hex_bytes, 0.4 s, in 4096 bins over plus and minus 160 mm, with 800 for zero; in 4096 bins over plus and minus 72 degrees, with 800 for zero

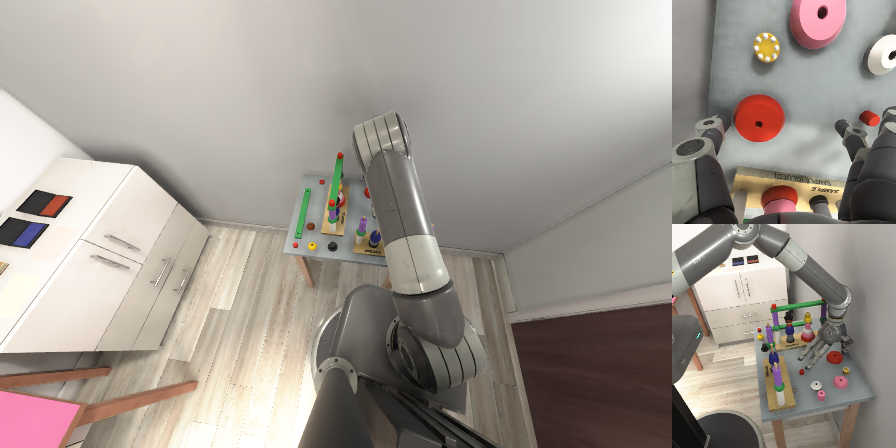R 176 840 611, 2 99 -10, 15 -10 -98, 145, tips 0 -85 176, 30 124 157, 0 83 178, -30 125 157. Camera 870, 0 88 48, 100 0 0

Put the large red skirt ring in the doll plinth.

8017F986C7FD80B7FF0BE800800800800800800800800800800800800
